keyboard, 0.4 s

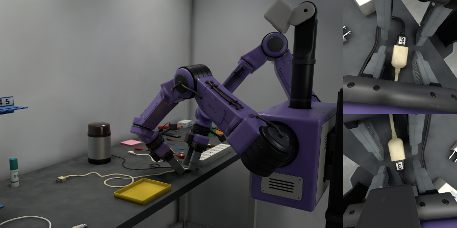R 73 430 1336, -30 95 -8, -26 0 96, 51. L 30 440 1324, 62 77 17, 26 0 -97, 52. Camera 1262, 0 18 98, 100 -1 0

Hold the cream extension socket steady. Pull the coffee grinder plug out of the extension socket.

R> a1 f6
